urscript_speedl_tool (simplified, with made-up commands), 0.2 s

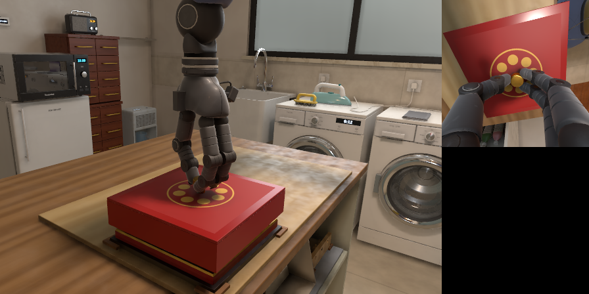R -31 220 568, 1 100 -2, 65 -2 -76, 15, tips 0 -19 176, 15 18 178, -15 19 178. Camera 352, 1 28 96, 100 -3 0

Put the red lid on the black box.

speedl(in_tool([-0.003, -0.003, 0.016, -0.03, -0.04, 0.04]), a=5)
rq_move(254)
set_thumb([0.000, 0.000, 0.000])
set_index([0.000, 0.000, 0.000])
set_middle([0.000, 0.000, 0.000])
